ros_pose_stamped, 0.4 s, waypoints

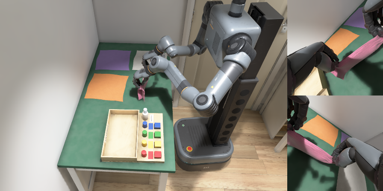R 463 -125 119, -1 1 -100, 94 -34 -1, 0, tips 17 46 121, 24 57 124, 6 57 124, -13 52 121. L 525 32 124, 0 -1 -100, -93 36 0, 0, tips 17 -43 121, 24 -58 125, 6 -58 124, -13 -52 121. Base. Camera 602 1020 1051, -6 -69 -72, -100 9 0
right_pose: {position: {x: 0.4633, y: -0.1249, z: 0.1195}, orientation: {x: -0.820, y: -0.572, z: -0.001, w: 0.008}}
right_gripper: {position: 0.0000}
right_thumb: {thumb_x: 0.0166, thumb_y: 0.0456, thumb_z: 0.1207}
right_index: {index_x: 0.0244, index_y: 0.0570, index_z: 0.1241}
right_middle: {middle_x: 0.0056, middle_y: 0.0568, middle_z: 0.1240}
right_ring: {ring_x: -0.0130, ring_y: 0.0520, ring_z: 0.1213}
left_pose: {position: {x: 0.5249, y: 0.0321, z: 0.1236}, orientation: {x: 0.565, y: -0.825, z: 0.003, w: 0.001}}
left_gripper: {position: 0.0000}
left_thumb: {thumb_x: 0.0167, thumb_y: -0.0432, thumb_z: 0.1208}
left_index: {index_x: 0.0245, index_y: -0.0580, index_z: 0.1248}
left_middle: {middle_x: 0.0056, middle_y: -0.0581, middle_z: 0.1243}
left_ring: {ring_x: -0.0130, ring_y: -0.0521, ring_z: 0.1212}
base: {forward: 0.0000, left: 0.0000, turn_left: 0.000}

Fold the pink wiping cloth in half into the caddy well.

right_pose: {position: {x: 0.4759, y: -0.1175, z: 0.1592}, orientation: {x: -0.827, y: -0.563, z: -0.001, w: 0.007}}
right_thumb: {thumb_x: 0.0206, thumb_y: 0.0694, thumb_z: 0.1074}
right_index: {index_x: 0.0234, index_y: 0.0389, index_z: 0.1160}
right_middle: {middle_x: 0.0056, middle_y: 0.0480, middle_z: 0.1201}
right_ring: {ring_x: -0.0132, ring_y: 0.0527, ring_z: 0.1213}
left_pose: {position: {x: 0.5390, y: 0.0364, z: 0.1597}, orientation: {x: 0.558, y: -0.830, z: 0.002, w: 0.002}}
left_thumb: {thumb_x: 0.0211, thumb_y: -0.0679, thumb_z: 0.1079}
left_index: {index_x: 0.0226, index_y: -0.0384, index_z: 0.1165}
left_middle: {middle_x: 0.0056, middle_y: -0.0485, middle_z: 0.1197}
left_ring: {ring_x: -0.0131, ring_y: -0.0520, ring_z: 0.1212}
base: {forward: -0.0001, left: 0.0000, turn_left: 0.000}
